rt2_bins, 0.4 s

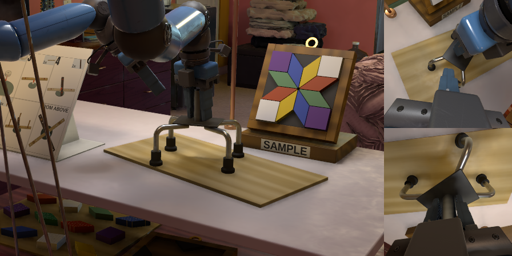R 580 -102 124, 14 -3 -99, 17 99 -1, 32. L 549 -5 176, 39 -48 -78, -77 -64 1, 0. Base. Camera -684 -809 478, 84 48 -26, 50 -86 2

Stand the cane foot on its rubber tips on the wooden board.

0 127 128 178 128 128 128 0 105 133 138 128 128 129 103 128 128 128
